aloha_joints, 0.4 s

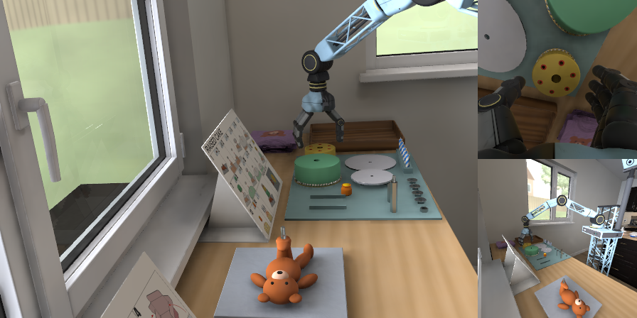R joints 10 63 -5 61 6 55 -50, 913 -186 879, 1 0 -100, 82 57 1, 123, tips 0 -74 176, 30 72 178, 0 72 178, -30 72 178. Torso joints 556. Camera 235 1447 1398, 51 -81 -31, -86 -51 -9
[0.175, 1.106, -0.088, 1.070, 0.106, 0.956, -0.880, 0.81, 0.000, -0.074, 0.176, 0.030, 0.072, 0.178, 0.000, 0.072, 0.178, -0.030, 0.072, 0.178, 0.556]

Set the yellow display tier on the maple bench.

[0.176, 1.115, -0.087, 1.065, 0.105, 0.953, -0.881, 0.81, 0.000, -0.074, 0.176, 0.030, 0.072, 0.178, 0.000, 0.072, 0.178, -0.030, 0.072, 0.178, 0.556]
